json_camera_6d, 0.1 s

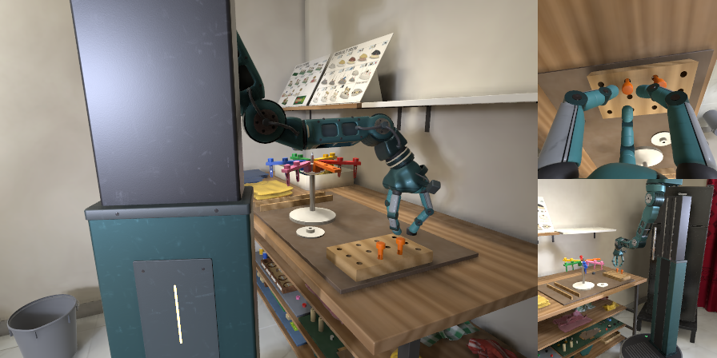R 323 114 748, 4 98 22, -96 -3 29, 31, tips 0 -24 152, 21 12 152, -20 12 152. Base. Camera 401, -3 -98 -21
{"arm": {"position": [0.323, 0.114, 0.748], "rotation": [-0.290, 0.219, -0.932, -0.956, -0.030, 0.291], "gripper": 0.031, "thumb": [0.000, -0.024, 0.152], "index": [0.021, 0.012, 0.152], "middle": [-0.020, 0.012, 0.152]}, "base": [0.000, 0.000, 0.000]}

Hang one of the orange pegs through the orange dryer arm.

{"arm": {"position": [0.323, 0.122, 0.752], "rotation": [-0.289, 0.218, -0.932, -0.957, -0.029, 0.290], "gripper": 0.031, "thumb": [0.000, -0.024, 0.152], "index": [0.021, 0.012, 0.152], "middle": [-0.020, 0.012, 0.152]}, "base": [0.000, 0.000, 0.000]}
